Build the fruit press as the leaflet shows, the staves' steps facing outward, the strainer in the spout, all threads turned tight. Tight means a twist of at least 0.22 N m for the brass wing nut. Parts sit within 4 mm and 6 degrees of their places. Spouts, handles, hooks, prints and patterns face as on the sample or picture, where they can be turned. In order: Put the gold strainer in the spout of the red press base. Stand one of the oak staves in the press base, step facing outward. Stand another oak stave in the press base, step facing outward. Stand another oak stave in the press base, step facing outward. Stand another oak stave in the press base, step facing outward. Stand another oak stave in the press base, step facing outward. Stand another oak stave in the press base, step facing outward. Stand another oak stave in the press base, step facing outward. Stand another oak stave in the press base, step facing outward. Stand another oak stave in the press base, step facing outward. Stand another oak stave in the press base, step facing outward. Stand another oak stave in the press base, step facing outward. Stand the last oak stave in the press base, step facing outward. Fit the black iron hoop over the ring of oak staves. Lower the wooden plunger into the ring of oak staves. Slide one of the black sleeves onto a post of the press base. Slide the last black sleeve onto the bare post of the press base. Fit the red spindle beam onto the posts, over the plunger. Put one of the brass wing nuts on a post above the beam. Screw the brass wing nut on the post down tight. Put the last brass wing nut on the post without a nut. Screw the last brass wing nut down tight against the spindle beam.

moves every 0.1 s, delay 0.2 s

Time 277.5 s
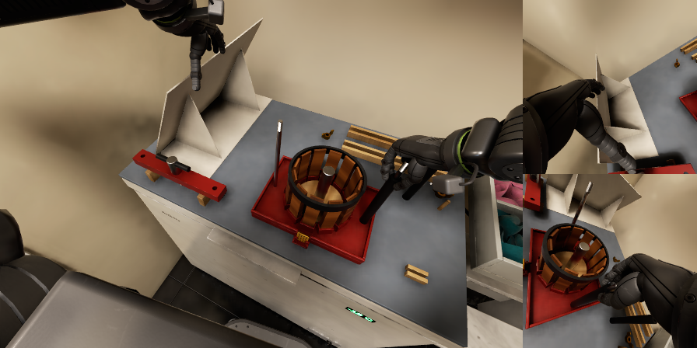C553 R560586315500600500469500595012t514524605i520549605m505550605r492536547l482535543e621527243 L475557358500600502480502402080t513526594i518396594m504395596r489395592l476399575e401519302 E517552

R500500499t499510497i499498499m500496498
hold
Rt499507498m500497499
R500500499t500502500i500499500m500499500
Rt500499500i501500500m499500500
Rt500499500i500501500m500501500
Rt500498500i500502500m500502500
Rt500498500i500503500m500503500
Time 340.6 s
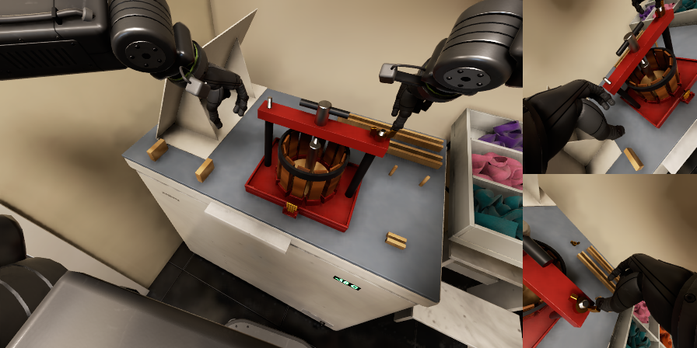C553 R564573341501600500533500594022t513516605i513566605m506536562r492534555l482533549e602508261 L484572342501600500433501426039t513487605i520436605m505435605r491466555l482467550e396528301 E517552

R495499481500495501500t498495500
R488499480501494501500t499495500
R480499484500493500500t500495500
R475500494500493500500t501495500
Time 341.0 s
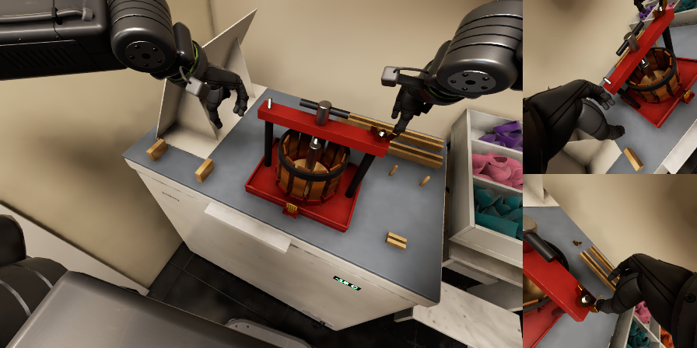C553 R563573338500600500530500595025t511514605i513566605m506536562r492534555l482533549e603508259 L484572342500600500433501426039t513487605i520436605m505435605r491466555l482467550e396528301 E517552

R473500503500493500500
R477500513500494500500t503498500
R484499520500494500500t504500500
R494499523500494500500t505502500
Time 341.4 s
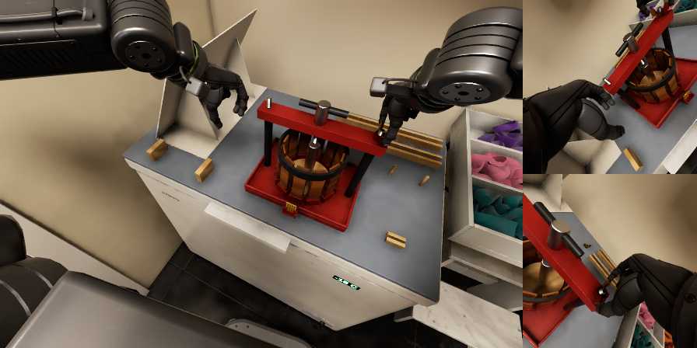C552 R555573335500600500522500598030t509509604i513566605m506536562r492534555l482533549e602507261 L484572342500600501433501426039t513487605i520436605m505435605r491466555l482467550e396528302 E517552

R503499523500494501500t505504500
R512500519501494501500t504506500
R519500513501494500500t502507500
R523500504501493500500t500508500
